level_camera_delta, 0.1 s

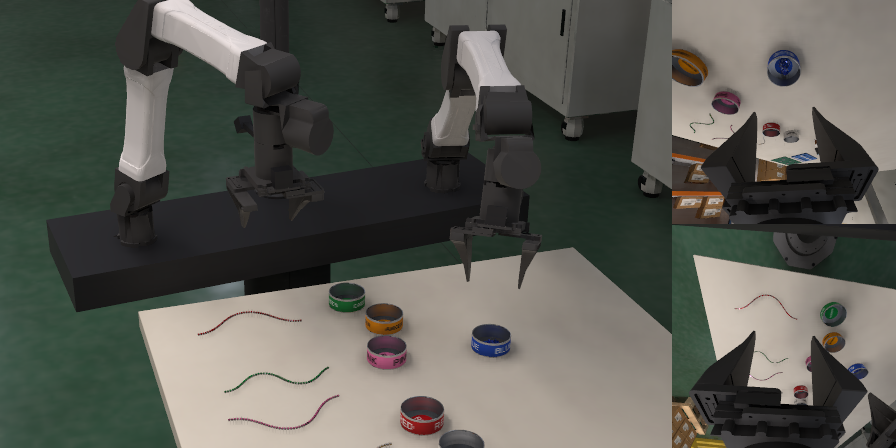R -105 744 1595, 1 100 -1, 94 0 35, 75. L 243 798 1495, -11 93 -35, 96 1 -26, 75. Camera 1720, 0 43 90, 100 0 0

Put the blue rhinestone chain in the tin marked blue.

done
